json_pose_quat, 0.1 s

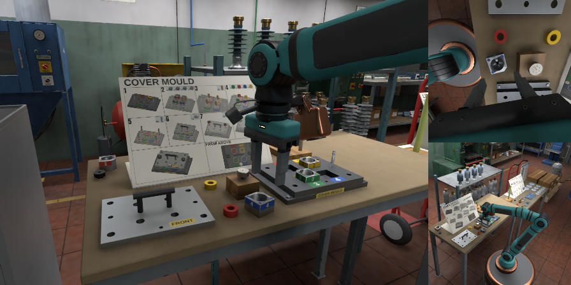R 386 -26 84, 0 -1 -100, 100 -5 0, 60. Base. Camera 36 382 315, 76 -57 -30, -60 -80 1
{"arm": {"position": [0.386, -0.026, 0.084], "rotation": [0.005, 0.723, 0.691, -0.004], "gripper": 0.060}, "base": [0.000, 0.000, 0.000]}

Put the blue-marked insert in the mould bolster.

{"arm": {"position": [0.385, -0.007, 0.058], "rotation": [-0.001, 0.715, 0.699, -0.002]}}
